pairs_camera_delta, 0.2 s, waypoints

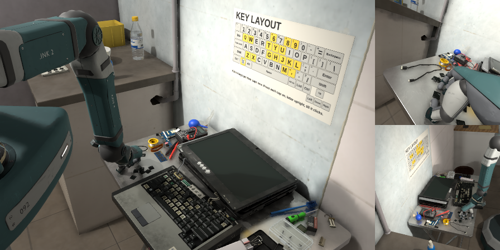R -216 151 1115, -28 66 70, 63 -42 65, 17, tips 17 24 106, 17 68 108, 6 44 74. Base. Camera 695, 0 -86 -51

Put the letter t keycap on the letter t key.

position x=+2 y=+2 z=-1 rotation rx=-2.9 ry=-2.0 rz=-5.4 grip=-5 thumb thumb_x=+0 thumb_y=+3 thumb_z=+0 index index_x=+0 index_y=-5 index_z=+0 middle middle_x=+0 middle_y=+0 middle_z=+0 | base forward=+0 left=+0 turn_left=+0.0
